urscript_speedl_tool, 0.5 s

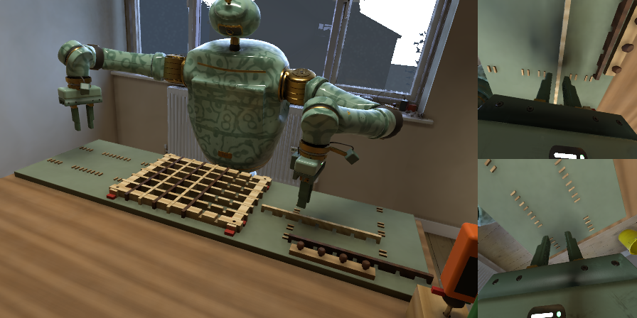R -467 326 946, 0 100 0, -67 0 -74, 30. L 190 377 659, -1 100 0, -47 0 -88, 22. Base. Camera 1231, 3 39 92, 100 -8 0

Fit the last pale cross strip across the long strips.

speedl(in_tool([0.000, 0.000, 0.000, 0.00, 0.00, 0.00]), a=5) # right
rq_move(186) # right
speedl(in_tool([0.037, 0.002, 0.033, -0.01, 0.00, -0.20]), a=5) # left
rq_move(204) # left
set_base([0.000, 0.000, 0.000])
